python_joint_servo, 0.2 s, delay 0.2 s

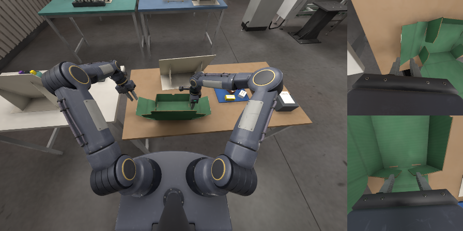R joints 14 59 34 86 -59 60 -45, 531 -131 93, 0 0 -100, 100 1 0, 60. L joints 13 50 0 68 -5 75 -10, 531 271 146, -24 -31 -92, 3 -95 31, 26. Torso joints 578. Base. Head 0 60. Camera 40 1 775, 50 0 -87, 0 -100 0
right.servo_j([0.243, 1.022, 0.586, 1.509, -1.023, 1.053, -0.783])
right.gripper.move(0.060)
left.servo_j([0.234, 0.876, 0.009, 1.184, -0.088, 1.306, -0.166])
left.gripper.move(0.026)
torso.move(0.578)
base.move(0.000, 0.000, 0.000)
head.move(0.001, 1.050)

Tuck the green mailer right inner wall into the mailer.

right.servo_j([0.243, 1.027, 0.583, 1.508, -1.026, 1.049, -0.782])
left.servo_j([0.331, 1.030, -0.020, 1.097, -0.084, 1.236, -0.206])
left.gripper.move(0.020)
